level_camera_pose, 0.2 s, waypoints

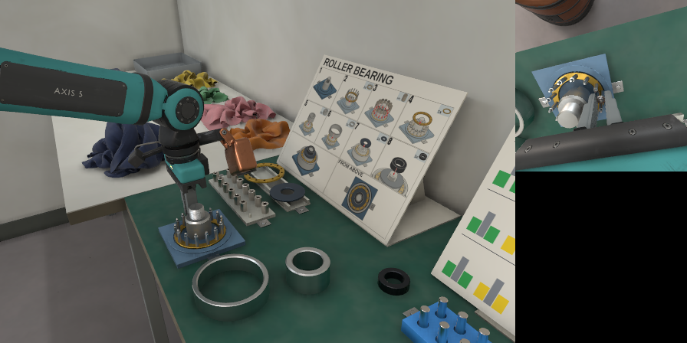R -164 445 717, 0 100 0, -45 0 89, 15. Camera 486, -3 45 89, 100 6 0
R459611429500600500455500589015

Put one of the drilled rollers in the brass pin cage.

R459612429500600500455500589030
